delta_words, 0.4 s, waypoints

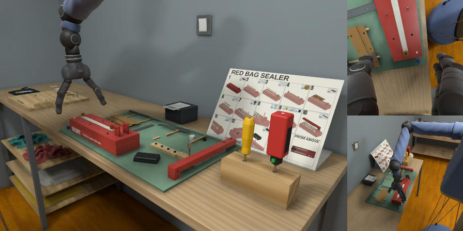R -385 284 1045, 5 100 2, -87 5 -49, 152, tips 0 -91 177, 15 91 178, -15 90 178. Camera 406, 0 30 95, 100 0 0

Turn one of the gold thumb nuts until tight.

R up 2 near 1 tipnear 1 ccw 23 close 16t500512500i500487500m500488500
